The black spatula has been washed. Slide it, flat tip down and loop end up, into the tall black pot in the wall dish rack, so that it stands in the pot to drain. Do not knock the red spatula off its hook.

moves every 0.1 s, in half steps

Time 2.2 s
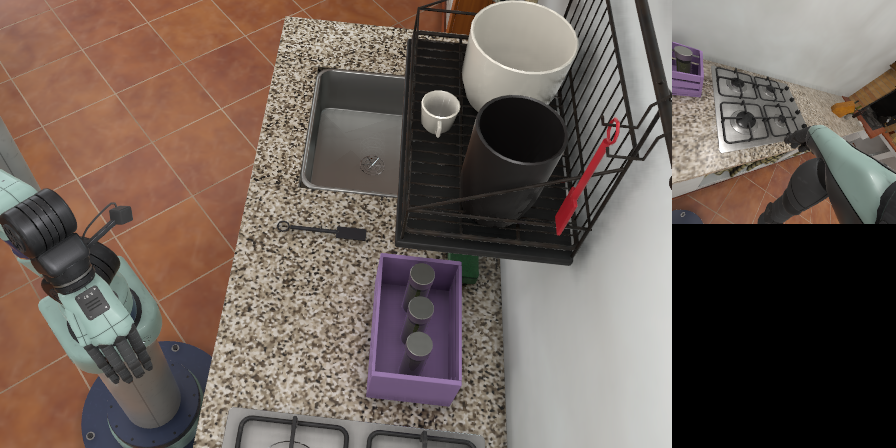C557 R429745353500600500563500422096t515488623i521606624m504606625r487607622l472604602e337722428

hold
Rm500498500
Ri498500500m500481499r500489501l500498501
Ri496500500m500456485r500458494l502476507
Ri495500500m502445462r502437467l506446496
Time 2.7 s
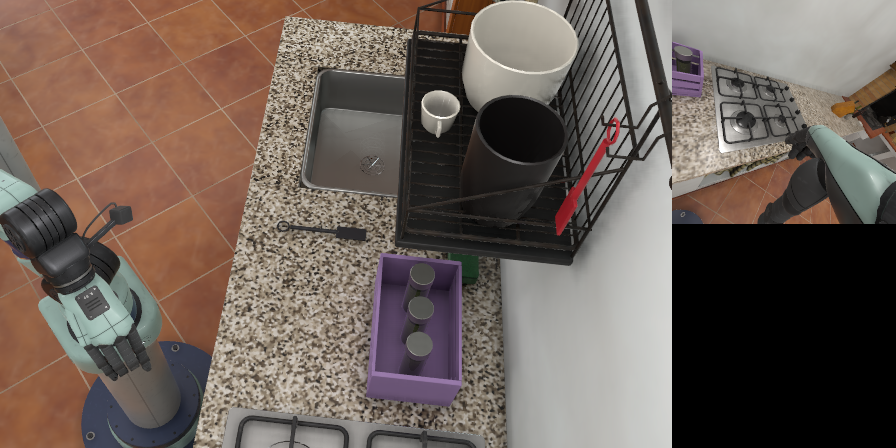C557 R429745353500600500563500422085t515488623i518605624m504571617r487576620l473588608e337722428

Rm502460457r503450448l507440468
Ri498500500m502483470l505463455
Rl501489465
Rm500499494l500500486
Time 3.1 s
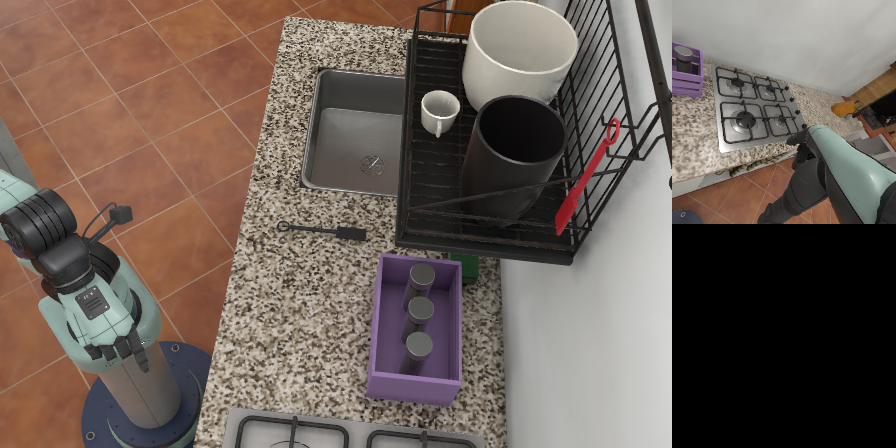C557 R429745353500600500563500422071t515488623i515605624m506543579r490539571l479538566e337722428

Rt500501500i500499500m500500495r500501495l500501494
R511504506500502500500t500512501i500489501
R527510517500504500500t500515501i500487501
R549520531500508500500t500513499i500485495
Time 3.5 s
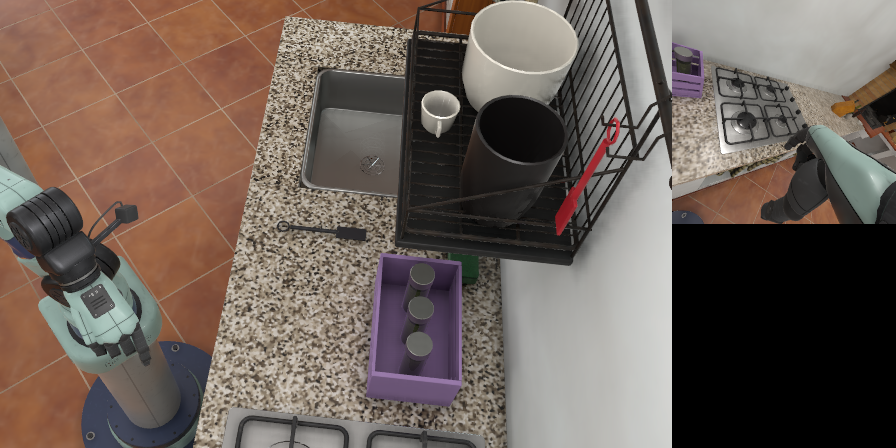C557 R431746354500600500562500421056t515498624i515595625m506543574r490540566l479539560e338722428

R569528543500510500500t500511493i500486487
R587534556500512500500t501513484i501487483
R602542565500514500500t501510485i501490489
R610546575500516500500t501510489i501490495e555470488
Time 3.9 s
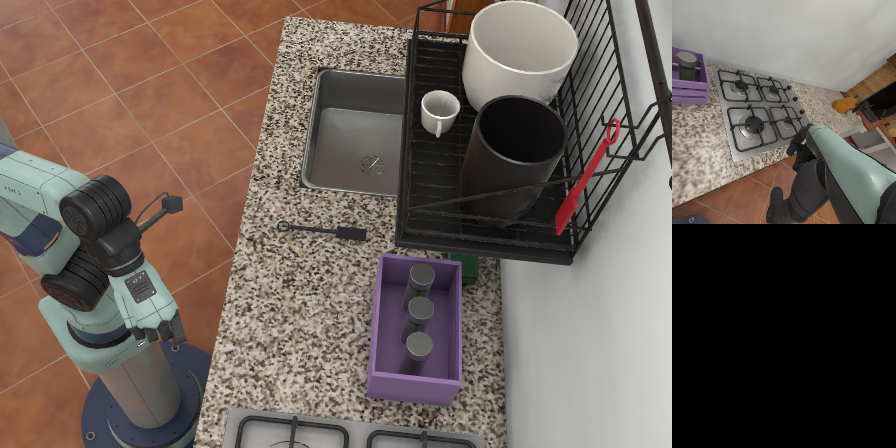C557 R443750362500600500557500418030t516515611i516577609m506543574r490540566l479539560e343719429

R614548578500518500500t501511496i501490499
R613550583500518500500t500507499i500495500
R611552585500518500500t500507500i500498500
R608554589500518498500t500503498i501494497m500500499r500500498l500500499
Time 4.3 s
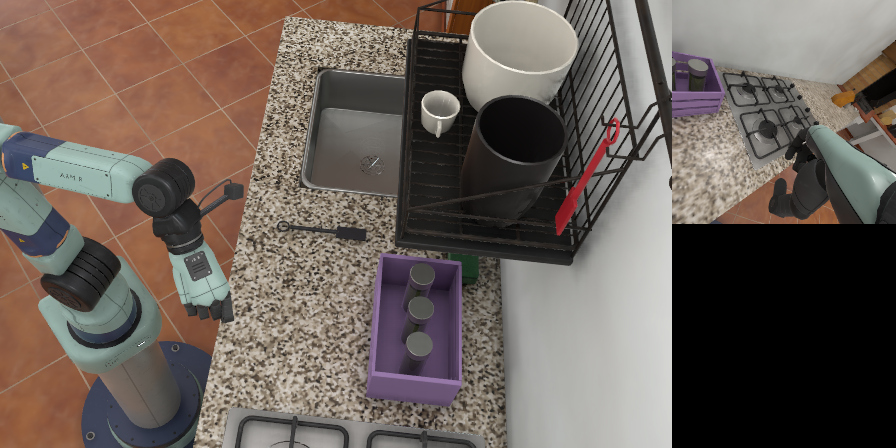C557 R462758375499600499548500412017t517524607i517569608m506543574r490540566l479539560e355713425

R603556594500518498500t500499500i500497500m500501500r500500499l501500500
R596556599500520498500t500501500m500500501r500500501
R589558604502520498500t500502500i500497500m500500501r500500501
R580560608502522500500t501512496i502488495m500500497r500501498l500500498
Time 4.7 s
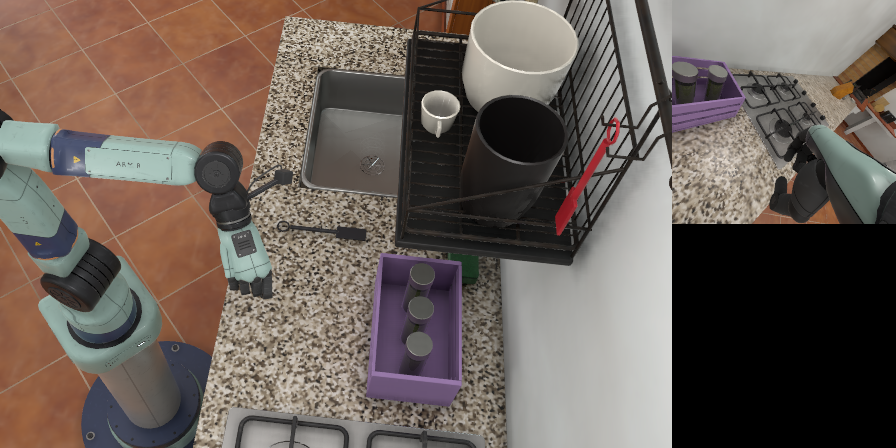C557 R480769393500600500537500407011t517528606i518564607m506543574r490540566l479539560e369709419

R571564612502522500500t501503499i501497499m500500499r500500499l500500499
R560566619500522500500t500498501i499505502m500500501r500500501l500500501
R547568622500524500500t500495502l500500501
R536568626500524498500i499504501r500500501
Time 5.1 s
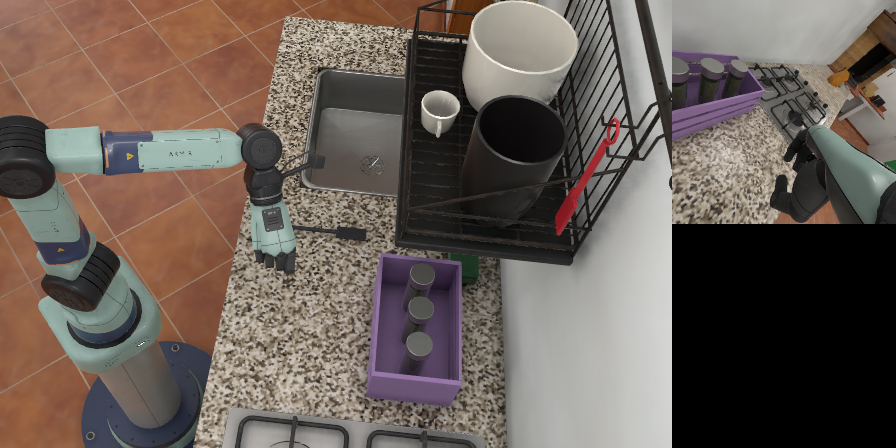C557 R489779412500600500525500403011t517529606i517565608m506543574r490540566l479539560e388707412

R524568628500526500500
R515568631500524500500
R507570631500524500500
R498570632500524500500
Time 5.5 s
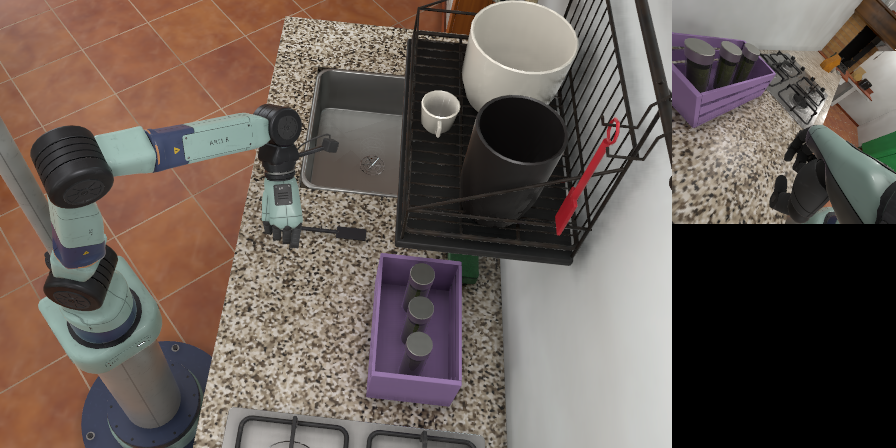C557 R492790433500600499511499401011t518528606i517566608m506543574r490540566l479539560e408710410

R494570633502524500500
R489566626502524500500
R489560616500522500500
R488550598500518500500
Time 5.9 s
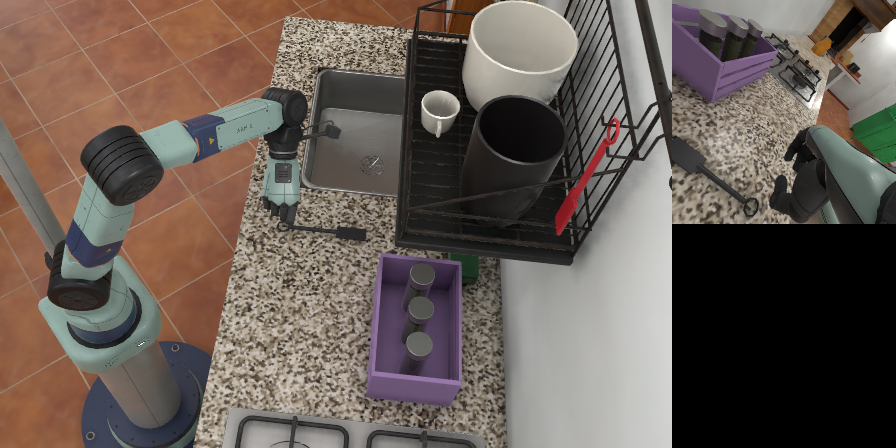C557 R490800451500600500499500400011t518528606i517566608m506543574r490540566l479539560e425716415

R490542579500514500500
R492532557502510500500
R495522540502508500500
R498512522
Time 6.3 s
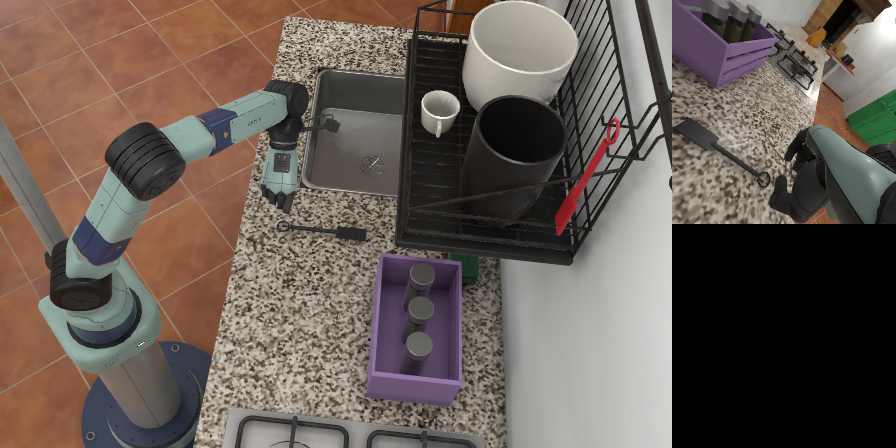C557 R489805462500600500492500400011t518528606i517566608m506543574r490540566l479539560e433720421

hold
R499500504
hold
hold
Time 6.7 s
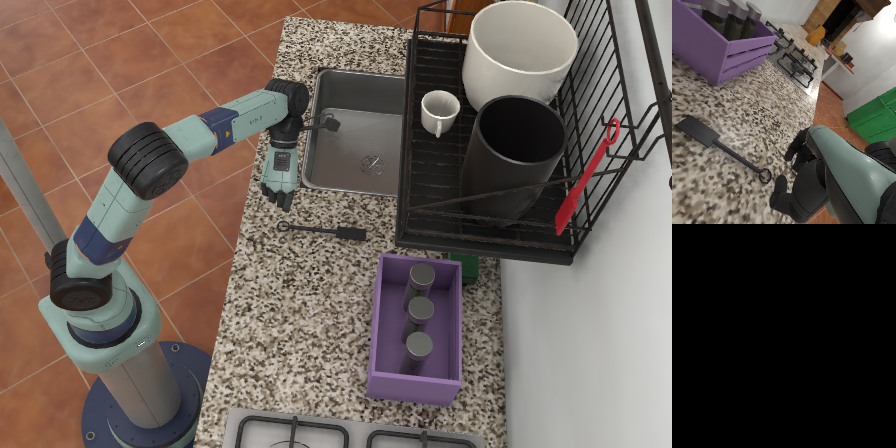C557 R489806463500600500491500400011t518528606i517566608m506543574r490540566l479539560e434721422

R500500500
R500502498
R501512496
R503522492
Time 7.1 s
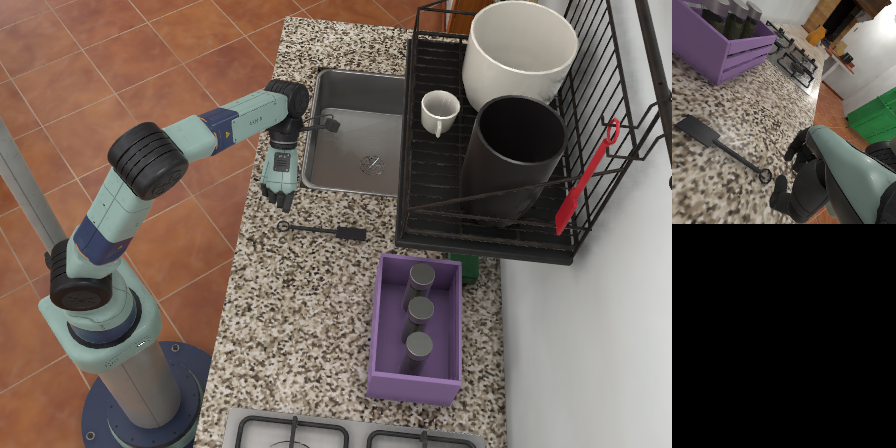C557 R489807463500600500491500400011t518528606i517566608m506543574r490540566l479539560e434721422

R504534491500502500500
R504542487
R505552485500502500500
R505560485500502500500
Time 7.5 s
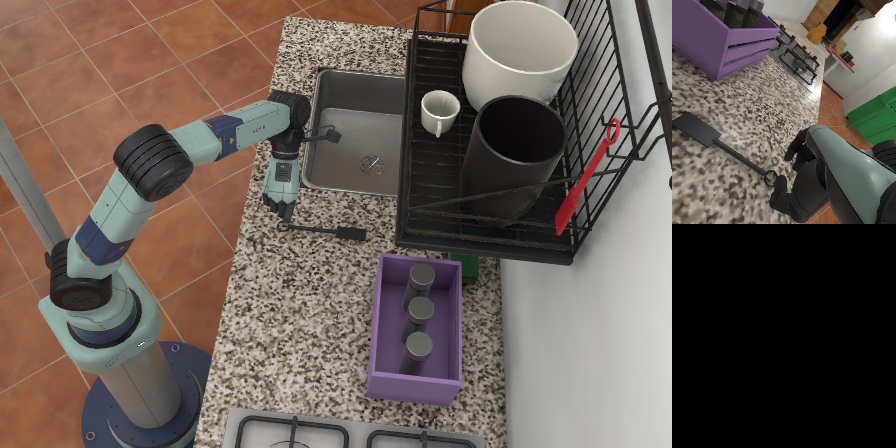C557 R489813461500600500490500400011t518528606i517566608m506543574r490540566l479539560e435722422

R504564487500502500500
R502562488500502500500
R501558492
R501552494
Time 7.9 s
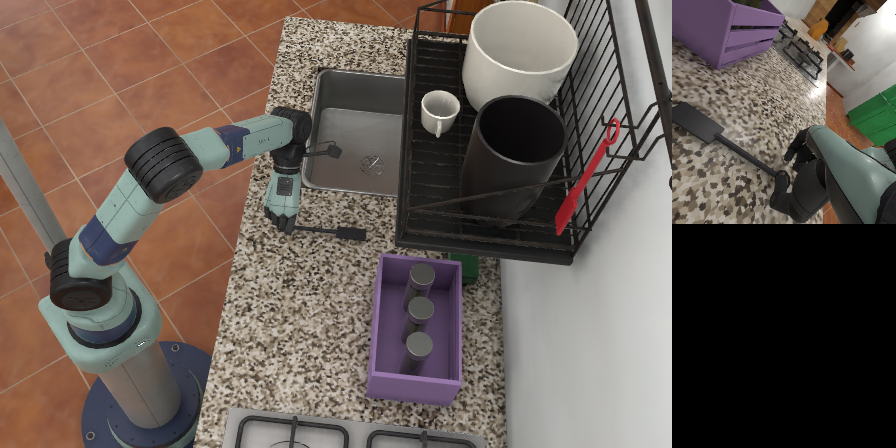C557 R490824459500600500489500401011t518528606i517566608m506543574r490540566l479539560e439724423

R501544496
R500538498
R500528500
R500520502
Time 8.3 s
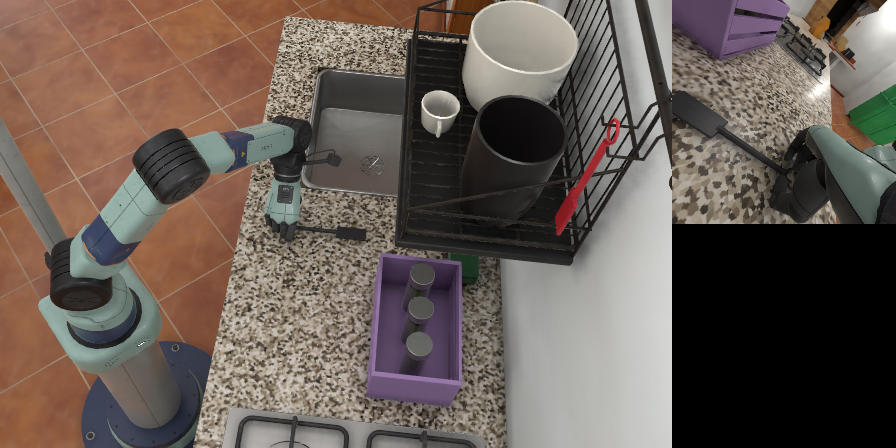C557 R490830459500600500489500401011t518528606i517566608m506543574r490540566l479539560e442726424

R500512500
hold
R500502500
hold
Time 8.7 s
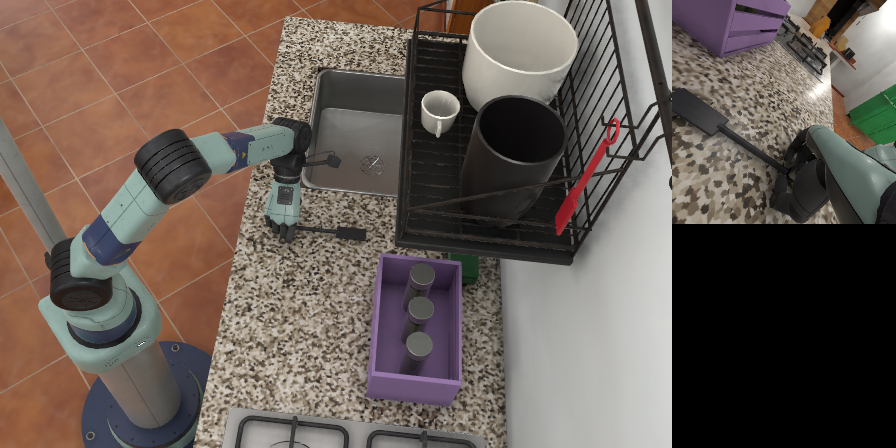C557 R490831459500600500489500401011t518528606i518565607m506543574r490540566l479539560e443727424

Ri500501501
Rt500501500i500500501
Rt500505500i500496501
hold
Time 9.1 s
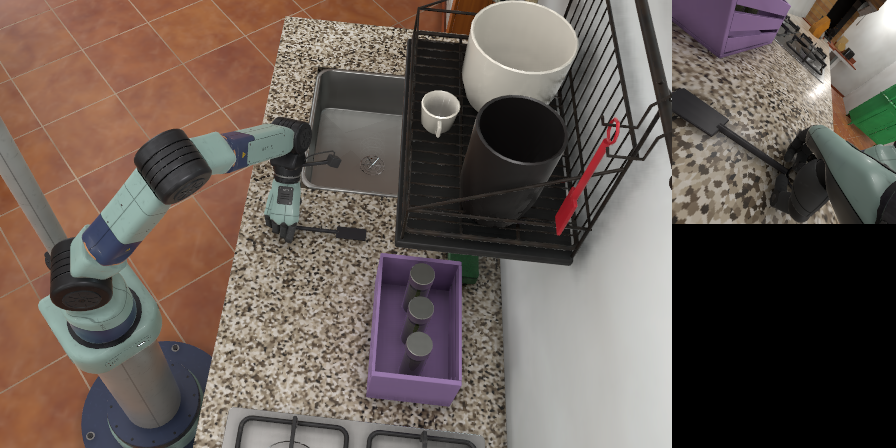C557 R490831459500600500489500401008t518531606i518564608m506543574r490540566l479539560e442727424

Ri501495500
Rt500502500i501495500
Ri501495500
Rt500497500i500496500
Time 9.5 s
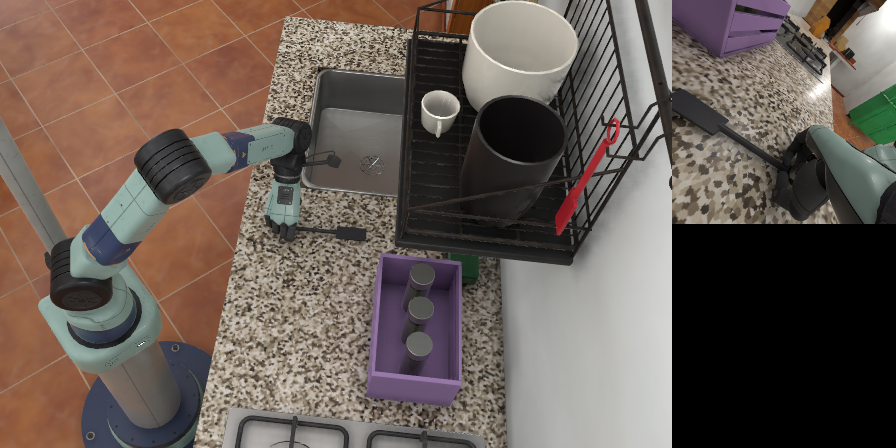C557 R490831459500600500489500401003t518534606i519559607m506543574r490540566l479539560e442727424

Rt500496500i500496500
Ri500496500
Ri500496500
Ri501496500
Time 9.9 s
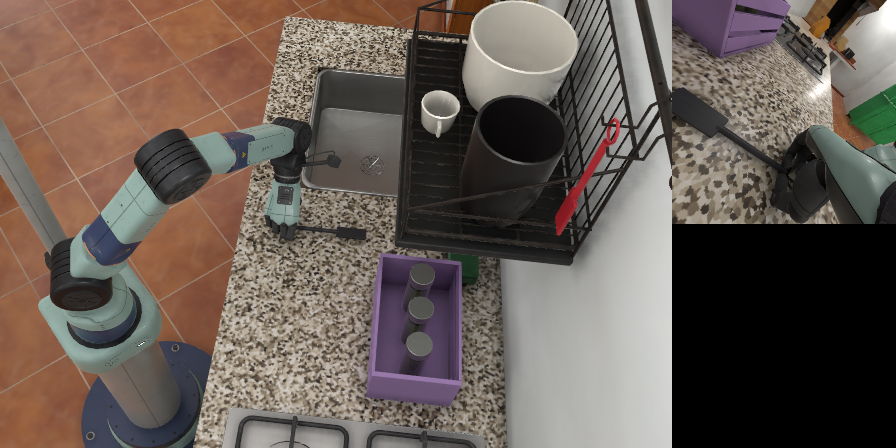C557 R490831459500600500489500401004t518530606i519555607m506543574r490540566l479539560e442727424

Ri500498500
Rt500503499i500499499m500500499r500500499l500500499
Rt500506498i500497498m500500497r500500497l500500497
Rl501500497
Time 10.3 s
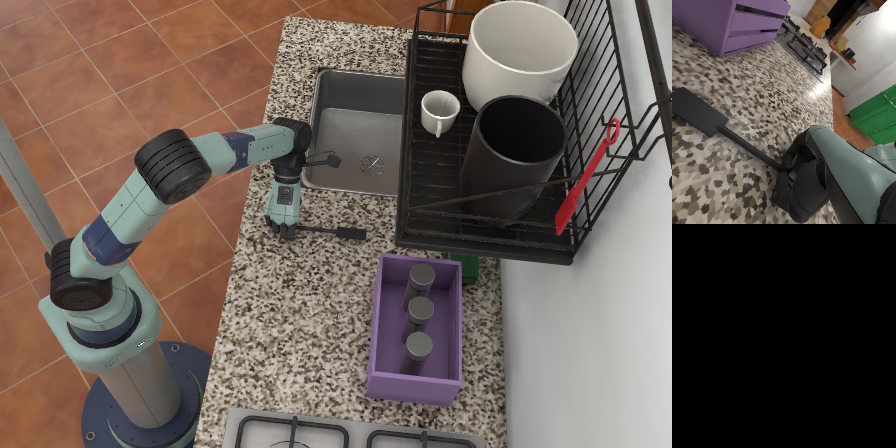C557 R490831459500600500489500401000t518533606i519553607m506543572r490540564l479539558e443727424

Rm500500497r500500497
Rt500502499i501496499m500500497r500500497l501501498
Rm500500497l500500498
Rm500500497r500500497l500500498
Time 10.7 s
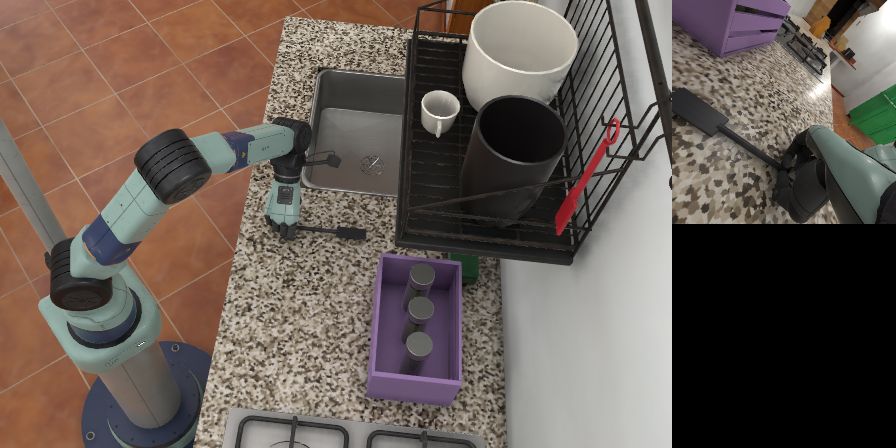C557 R490831459500600500489500401000t518534606i519554607m506543569r491540561l479539555e442727424

Rm500500497r500500497l500500498
hold
Rt500503498i501494496m500500497r499501498l500501498
R500496498497498504500t501507496i502490494m500501498
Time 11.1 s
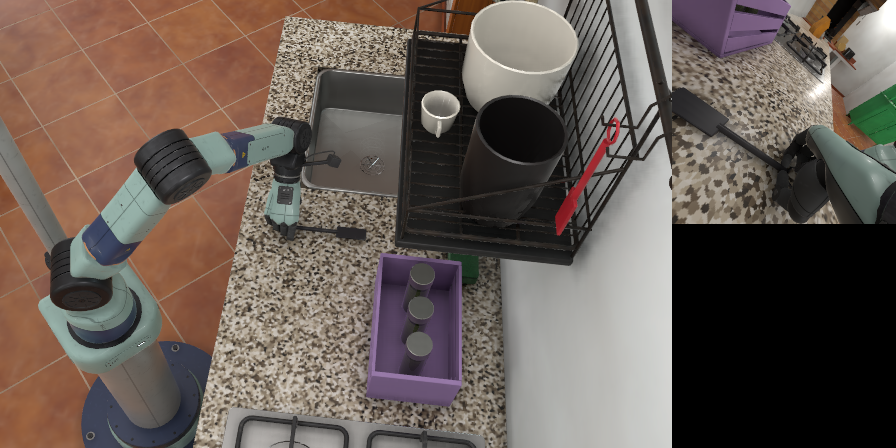C557 R490831459500600500489500401000t518534606i520554607m506544566r490540558l479540553e442727424

R501490494495498507500t501509495i502489493m500501498
R501480492492494513500t501510496i503487493m500501498r500501499l500501499
R502474488489492516500
R503468484484488520500i503487492r500501499l500501499
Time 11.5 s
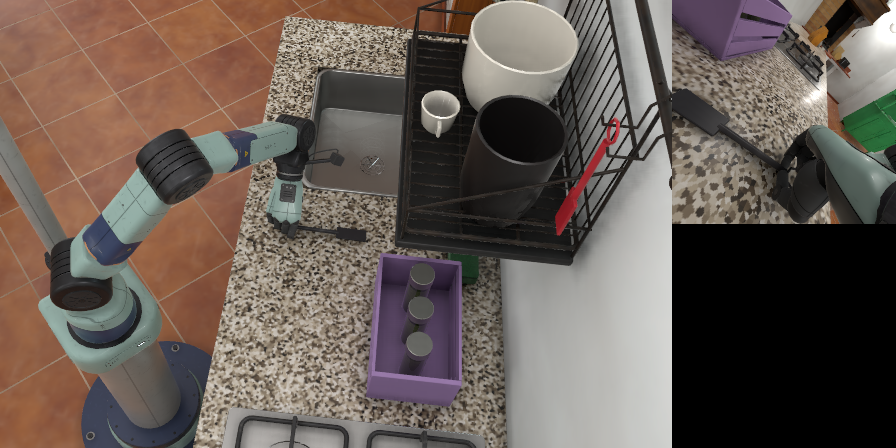C557 R490828457493600495493495400000t518535606i519553608m506545563r490542557l478541552e443727424

R504464480480486523500
R506460477475482524500
R507458475469478525500t501510495r500501499
R509458473467474525500e493502539
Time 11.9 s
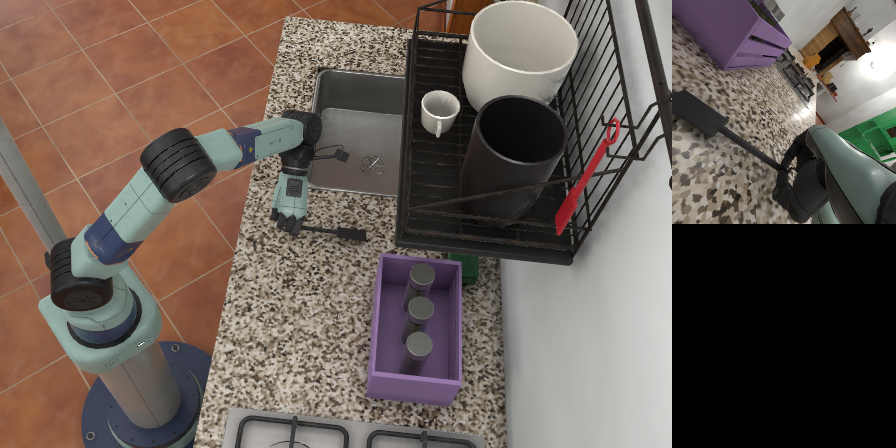C557 R490822454483597483503483402000t518535606i519553608m506545563r490542556l478542551e444729426

R511460474465472524500e480498553
R513460474464470522500e471492562
R513462474464468520500e467494561
R515464474464468518500e465494559
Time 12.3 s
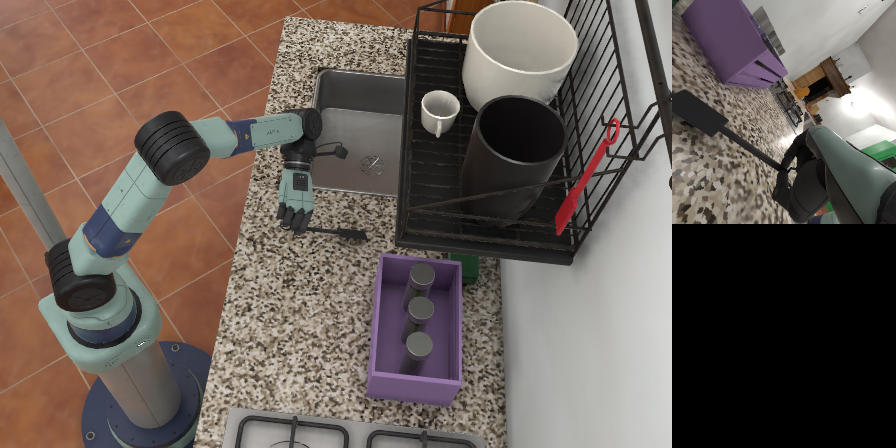C557 R492815448475589461522466409000t518535606i519553608m506545563r490543556l478542551e441728435

R517466475465468516500e461494558
R518468477465466514500e459494556
R518468477463464512500e466494545
R520468479463464512500
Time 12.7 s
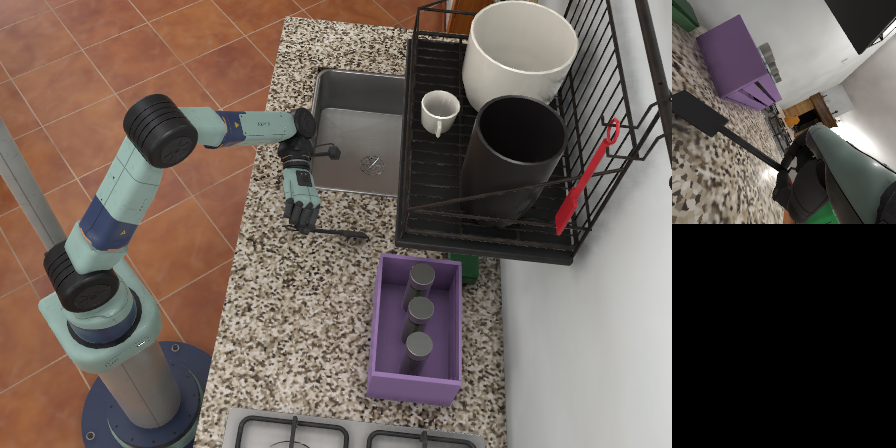C557 R495809444478577440541452423000t518535606i519553608m506545563r490543556l478542551e435727444

R520468479466464510500
R522466482466464510500
R522464482466462508500
R521464484466462506500
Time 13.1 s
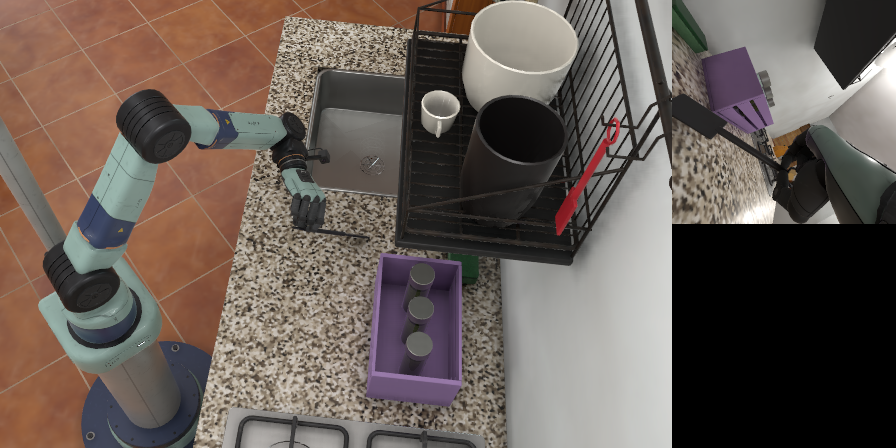C557 R499802439489560421560441447000t518535606i519553608m506545563r490543556l478542551e432726445

R521466484467462502500
R521470484470460499500i503487490
R517468483470460495500
R507446481475462493500
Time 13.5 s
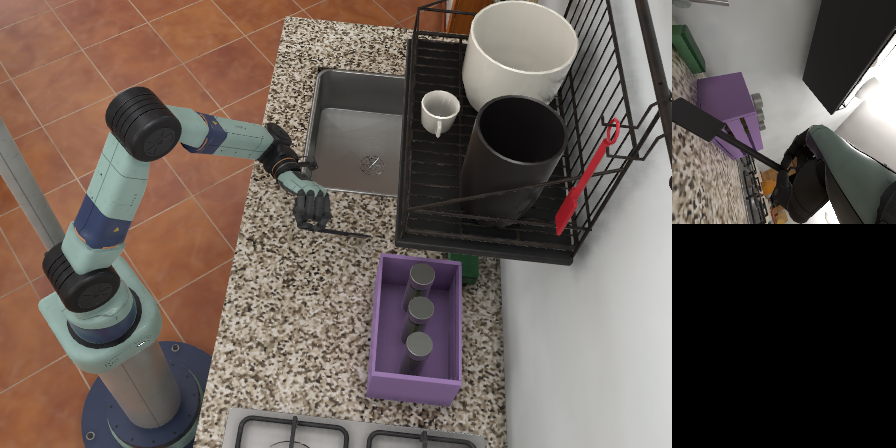C557 R503796436508546411569433472000t518535606i519553608m506545563r490543556l478542551e428723444

R494418477479466494500
R480390476485476495500
R472374475489484496500
R468366474491490496500
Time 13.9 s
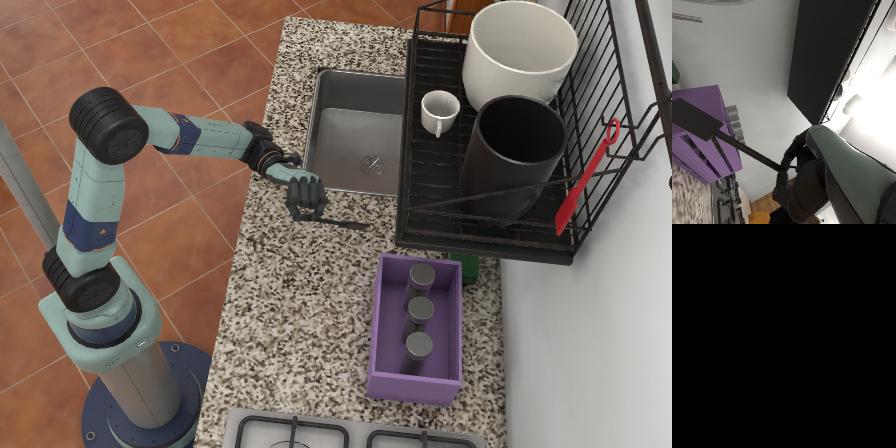C557 R501779432521537410570429487000t518534606i519552608m506545563r490543556l478542551e416715436

R469364468492492497500
R472364462491492496500
R475366457491492496500
R478366453489494494500
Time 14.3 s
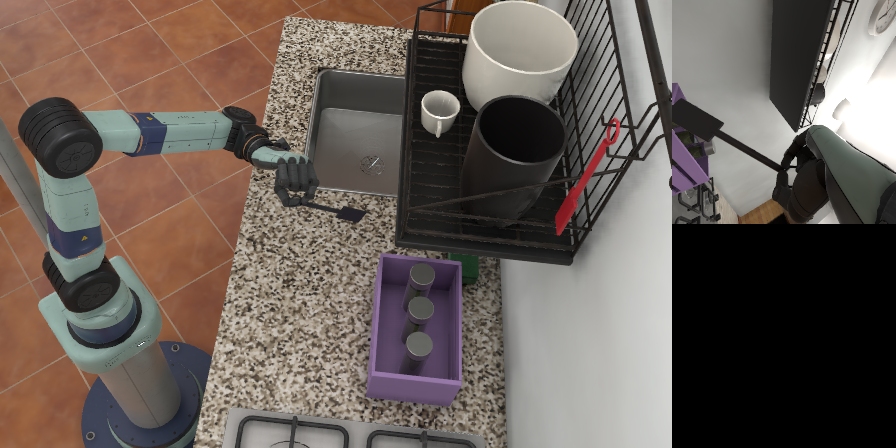C557 R497757426526533409569428494000t518534606i519553608m506545563r490543556l478542551e401709424

R478368451489494494500
R479368447487494496500
R481370446487496496500t500509496
R484370442487496496500
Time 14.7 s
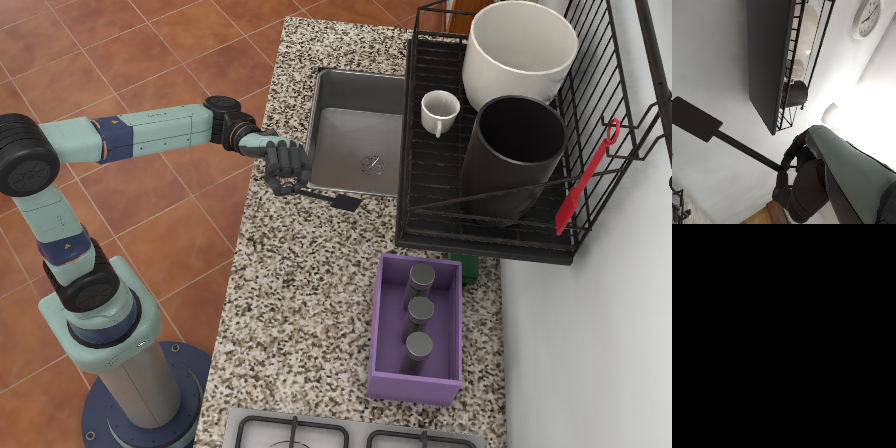C557 R494735418529526408567426501000t518534606i519553608m506545563r490543556l478542551e387707413

R484370442487496494500
R485370438487496494500
R487372439487496496500
R487372439487496496500
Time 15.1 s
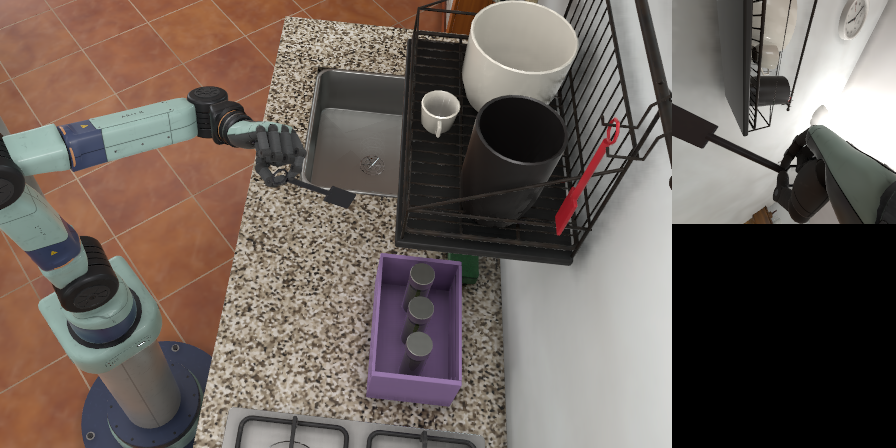C557 R492714408532519407565425507000t517534607i519553608m506545563r490543556l478542551e375708406

R487372439487496496500
R487372437487496494500
R489374437487496494500e458510476
R489380439487496494500
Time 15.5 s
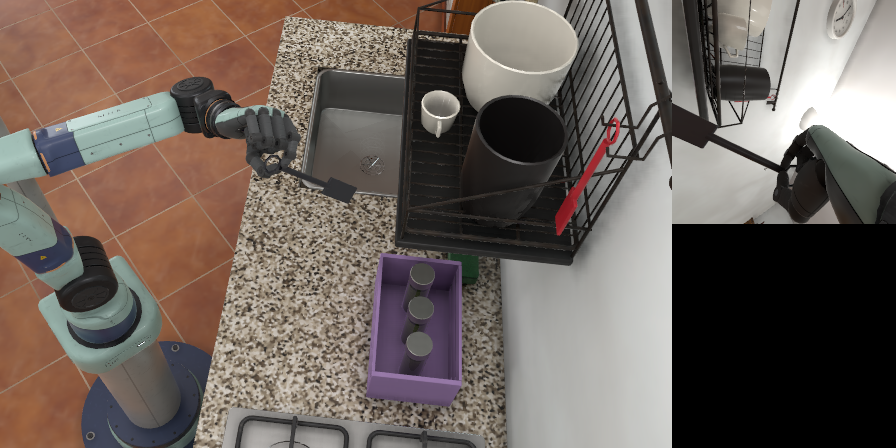C557 R490693398534511407563424514000t517534607i519553608m506545563r490543556l478542551e367710402

R490388443487496496500
R491400450489496496500
R492414454491498496500
R494430464492498497500
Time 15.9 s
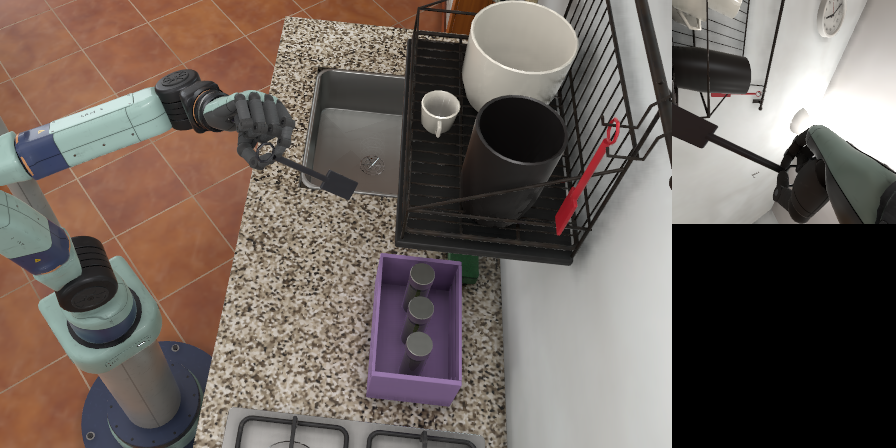C557 R489678391536505407561423519000t517534607i519553608m506545563r490543556l478542551e363711400

R495446471492498497500
R495462481
R498476487
hold
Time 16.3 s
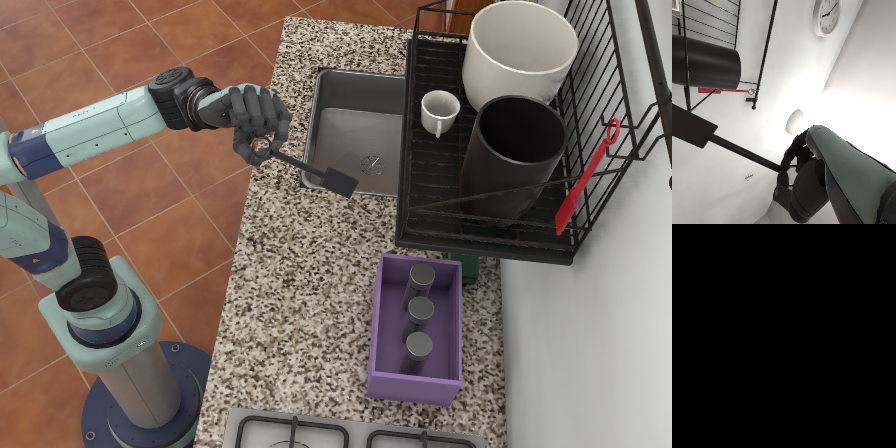C557 R488670387536502407560423522000t517534607i519553608m506545563r490543556l478542551e362711401

hold
hold
R500498500
R500490500500498500500
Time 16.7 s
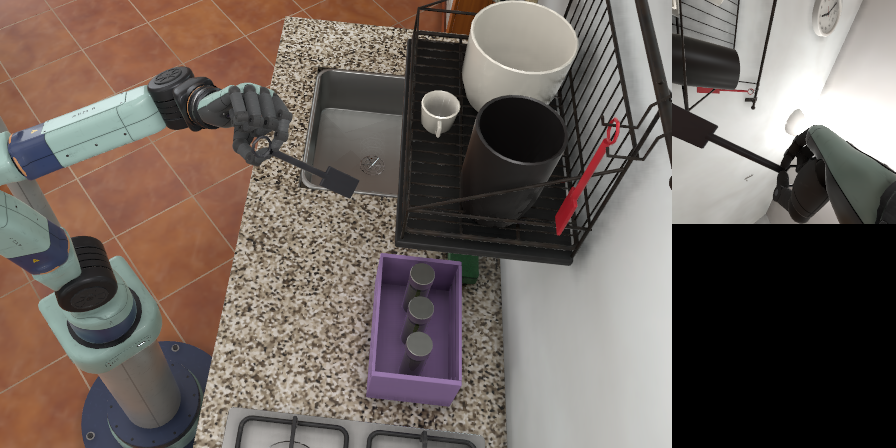C557 R488670386536502407560423522000t517534607i519553608m506545563r490543556l478542551e362711401

R500480498500496498500
R501464496500494498500
R501452494501492496500
R505436493501490496500e509498496
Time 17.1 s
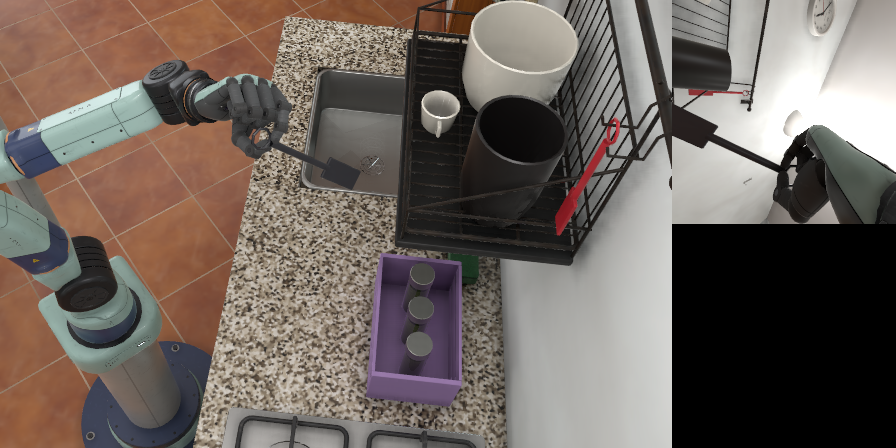C557 R489664386539502408558422524000t517534607i519553608m506545563r490543556l478542551e362711401

R510426492501486494500
R520414489499484494500
R529406485499482492500
R544400484500482490500
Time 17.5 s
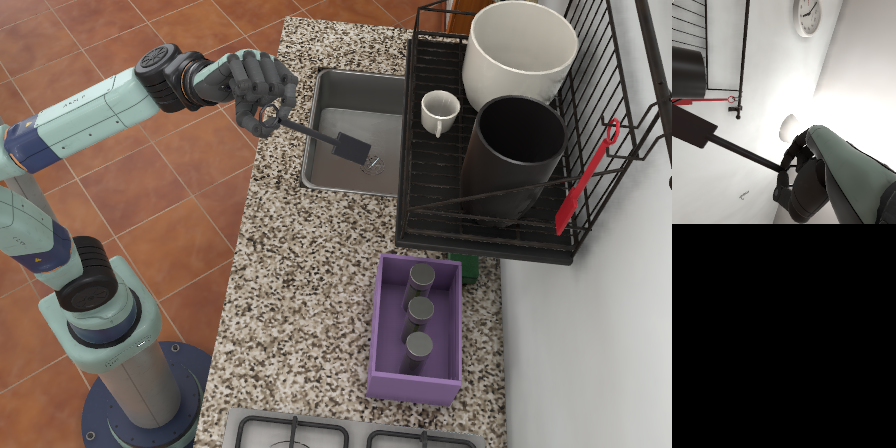C557 R493650384547501412554420528000t517534607i519553608m506545563r490543556l478542551e365710401

R554398481498482487500
R568404482498482487500
R579410482497482485500
R589418480497482485500t502509496i503487490
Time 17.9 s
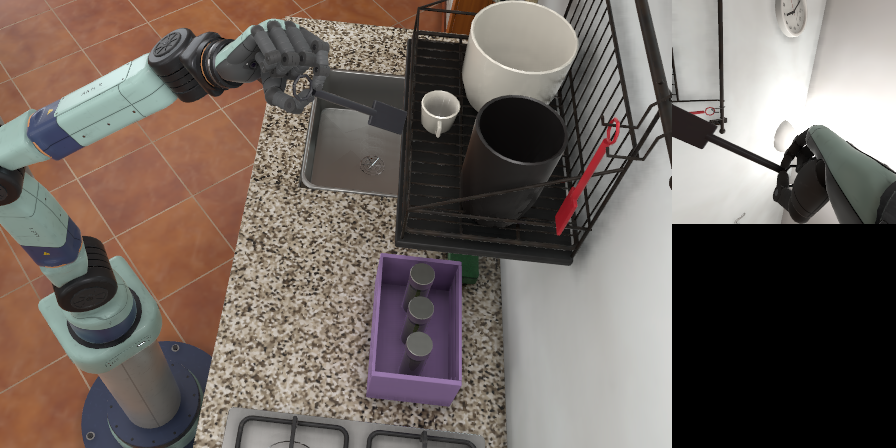C557 R502636381554498416546418532000t517534607i519553608m506545563r490543556l478542551e377708408

R597428481496484487500
R603440480494484487500
R609452479494486489500
R607466481494486489500
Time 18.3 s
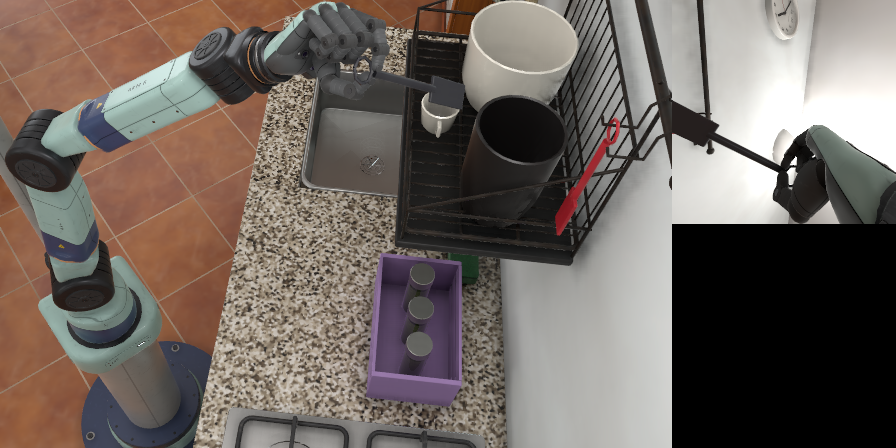C557 R521625378562492422537415538000t517534606i519552608m506545563r490543556l478542551e398708416

R603478482496488491500
R590488484495490493500
R580496484495492495500
R566500485
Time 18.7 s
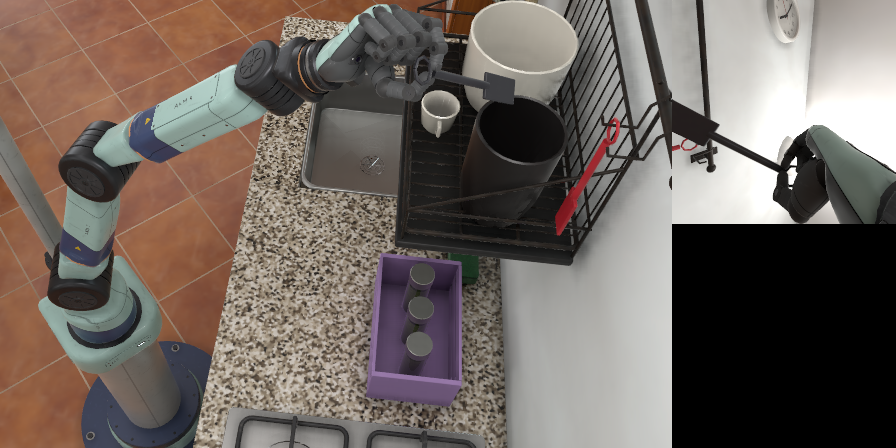C557 R535623376566488426532415542000t517534606i519552608m506545563r490543556l478542551e417713415

R553500487496494497500
R538500491
R526500492498496498500
hold
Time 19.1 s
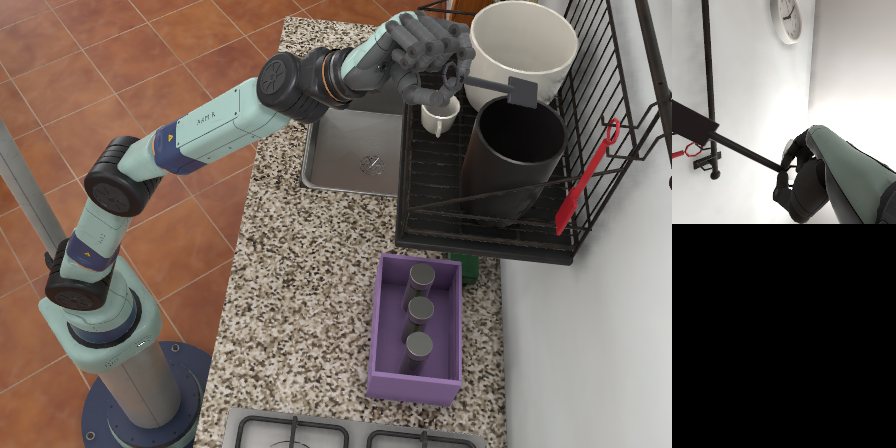C557 R541623375567486427530415544000t517534606i519552608m506545563r490543556l478542551e427717411

R507500497
hold
hold
hold
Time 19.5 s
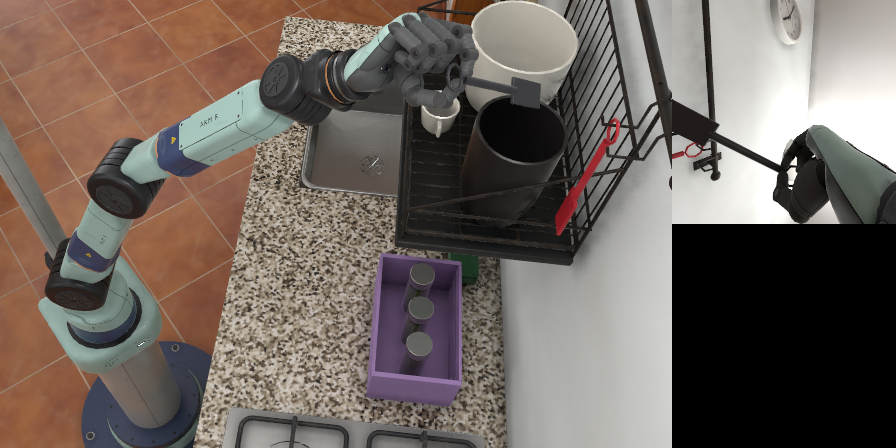C557 R542623375567486428530415544000t517534606i519552608m506545563r490543556l478542551e428717410

R504502503498500502500
R507508505497500504500
R513514508494498509500
R516518511492498513500
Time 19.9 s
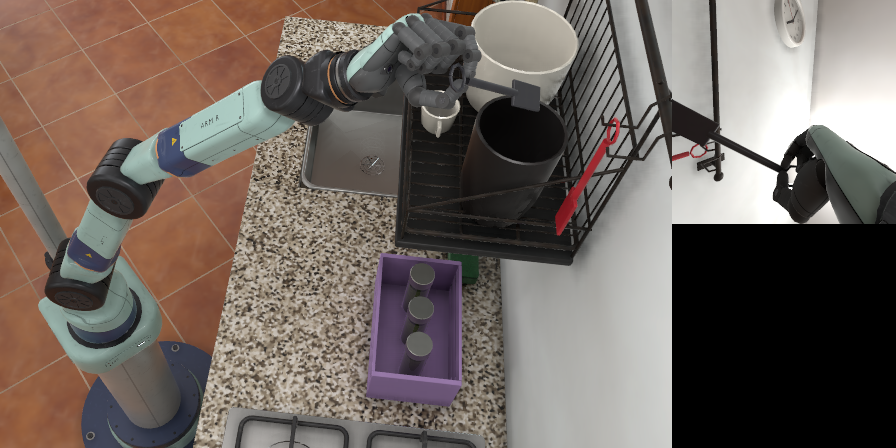C557 R543624376568486428532417546000t517534606i519552608m506545563r490543556l478542551e428717410

R522524514489498516500
R527530517487496518500
R533538522482496521500
R536542525479494525500
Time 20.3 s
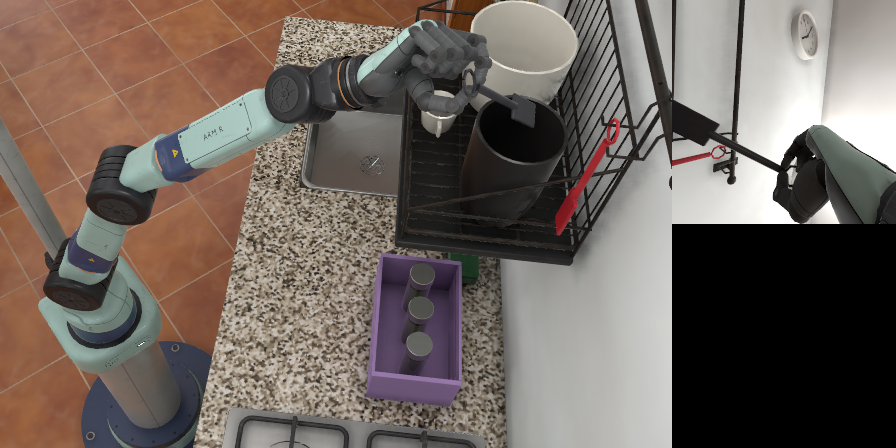C557 R548629378571488430539425553000t517534606i519552608m506545563r490543556l478542551e427717406

R538544527477494524500
R538546527477494526500
R535548529477494526500
R535548529475494526500
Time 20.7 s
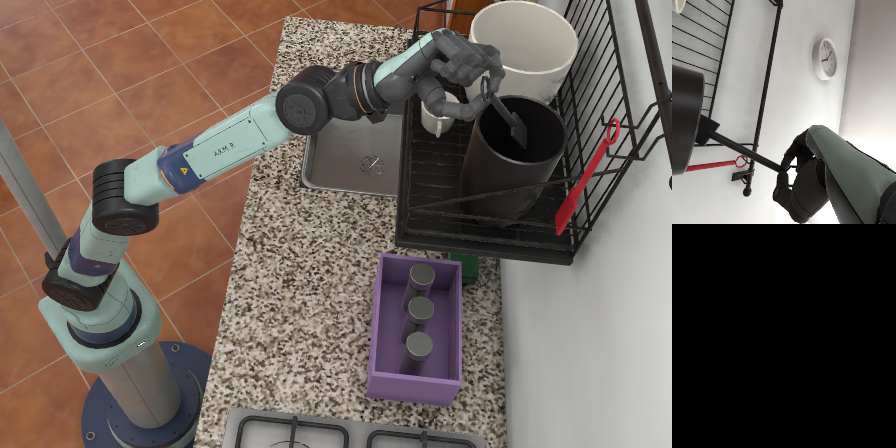C557 R554636383574489433547437562000t517534606i519552608m506545563r490543556l478542551e428718401

R533550528475494526500
R532550528475494524500
R527552529475494524500
R525552529475494524500
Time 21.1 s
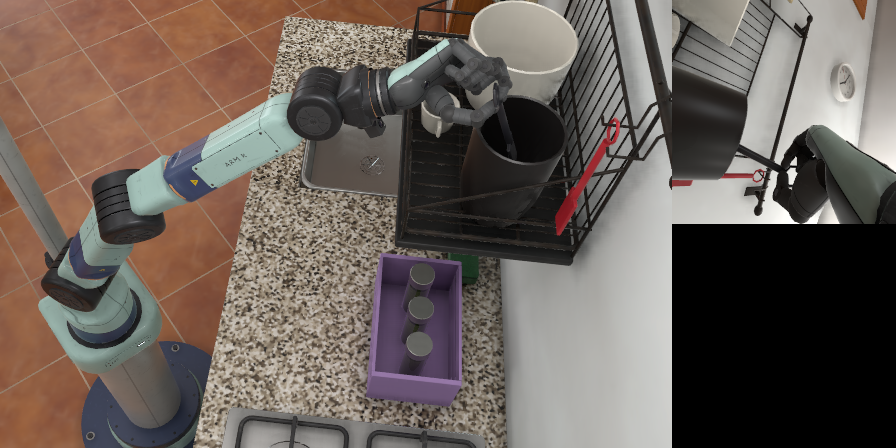C557 R559645388577491437553455572000t517534606i519552608m506545563r490543556l478542551e430719397

R522554526475494524500
R520554524477494524500
R515550519480494523500
R511544518482494519500
